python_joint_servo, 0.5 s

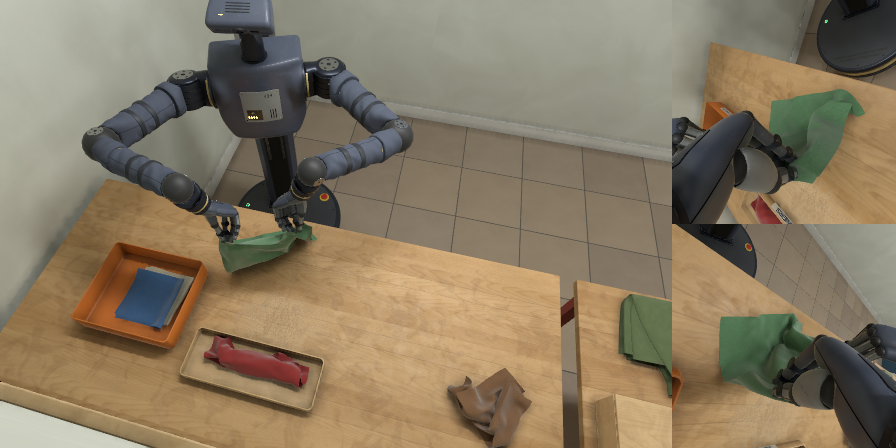R joints 103 39 -91 91 115 -77 -92, 555 -125 201, 48 1 -88, -64 69 -35, 0, tips 15 43 126, 20 54 127, 4 52 127, -13 47 122, -28 49 109. L joints 91 33 -76 94 103 -83 -81, 538 76 191, 48 0 -88, 63 69 35, 0, tips 15 -35 126, 23 -50 125, 3 -49 127, -12 -45 120, -28 -49 109. Torso joints 617. Base. Camera 1190 128 1219, -53 5 -85, 11 99 -1
right.servo_j([1.791, 0.680, -1.596, 1.582, 2.011, -1.344, -1.606])
right.gripper.move(0.000)
right.move_thumb(0.015, 0.043, 0.126)
right.move_index(0.020, 0.054, 0.127)
right.move_middle(0.004, 0.052, 0.127)
right.move_ring(-0.013, 0.047, 0.122)
right.move_little(-0.028, 0.049, 0.109)
left.servo_j([1.585, 0.580, -1.326, 1.642, 1.798, -1.445, -1.409])
left.gripper.move(0.000)
left.move_thumb(0.015, -0.035, 0.126)
left.move_index(0.023, -0.050, 0.125)
left.move_middle(0.003, -0.049, 0.127)
left.move_ring(-0.012, -0.045, 0.120)
left.move_little(-0.028, -0.049, 0.109)
torso.move(0.617)
base.move(0.000, 0.000, 0.000)

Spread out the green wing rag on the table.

right.servo_j([1.704, 0.613, -1.599, 1.422, 1.968, -1.308, -1.703])
right.move_thumb(0.017, 0.064, 0.118)
right.move_index(0.020, 0.041, 0.122)
right.move_middle(0.004, 0.045, 0.123)
right.move_ring(-0.013, 0.048, 0.122)
left.servo_j([1.525, 0.533, -1.343, 1.499, 1.746, -1.402, -1.516])
left.move_thumb(0.017, -0.055, 0.119)
left.move_index(0.020, -0.039, 0.121)
left.move_middle(0.004, -0.043, 0.124)
